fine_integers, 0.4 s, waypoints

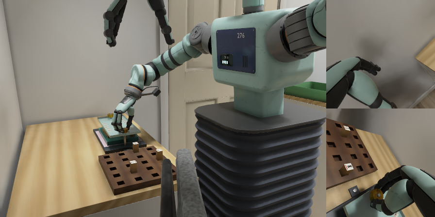R 422 -157 57, 0 0 -100, 92 39 0, 17, tips 9 25 104, 18 54 105, 4 56 105. L 498 268 355, 0 0 -100, -100 0 0, 81, tips 13 10 103, 18 -89 104, 3 -90 105. Base. Camera 638 670 350, -39 -89 -25, -92 40 -1
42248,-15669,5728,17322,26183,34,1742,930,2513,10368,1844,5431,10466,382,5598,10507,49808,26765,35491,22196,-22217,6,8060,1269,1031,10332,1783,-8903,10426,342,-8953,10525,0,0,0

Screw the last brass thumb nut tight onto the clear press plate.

42465,-15947,5772,17427,26062,1,1966,932,2401,10374,1844,5545,10474,374,5697,10508,49875,26639,35486,22204,-22223,-14,8060,1269,1031,10332,1783,-8903,10426,342,-8953,10525,-8,-6,1
